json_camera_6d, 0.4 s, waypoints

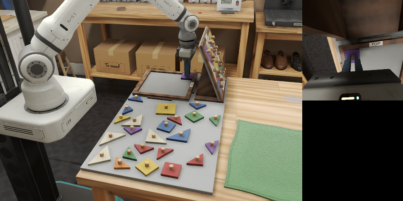R 159 -124 1269, 5 85 52, -33 51 -80, 11. Base. Camera 1504, -5 -85 -52
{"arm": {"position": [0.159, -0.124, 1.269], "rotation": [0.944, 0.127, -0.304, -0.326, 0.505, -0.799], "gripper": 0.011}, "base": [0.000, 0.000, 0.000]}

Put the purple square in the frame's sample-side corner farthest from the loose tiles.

{"arm": {"position": [0.159, -0.122, 1.270], "rotation": [0.944, 0.127, -0.304, -0.325, 0.506, -0.799], "gripper": 0.022}, "base": [0.000, 0.000, 0.000]}
